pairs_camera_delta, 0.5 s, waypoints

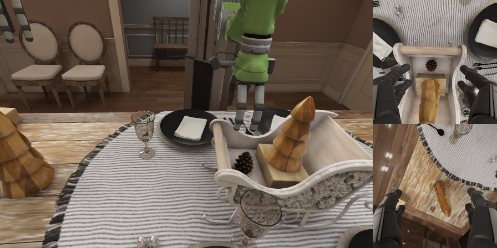R -435 -241 507, -4 83 56, 57 48 -67, 126, tips 18 -74 147, 18 74 147, -18 74 147, -18 -74 147. L 136 -29 490, -3 83 56, 4 -55 83, 100, tips 19 58 146, 18 -58 146, -18 -58 147, -18 58 147. Camera 548, 3 -83 -56

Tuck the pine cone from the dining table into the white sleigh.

R: position x=+0 y=+0 z=+0 rotation rx=-0.1 ry=+0.0 rz=+0.0 | L: position x=-19 y=-21 z=-2 rotation rx=+0.8 ry=+0.0 rz=+0.3 grip=-1 thumb thumb_x=+0 thumb_y=+0 thumb_z=+0 index index_x=+0 index_y=+0 index_z=+0 middle middle_x=+0 middle_y=-1 middle_z=+0 ring ring_x=+0 ring_y=+1 ring_z=+0
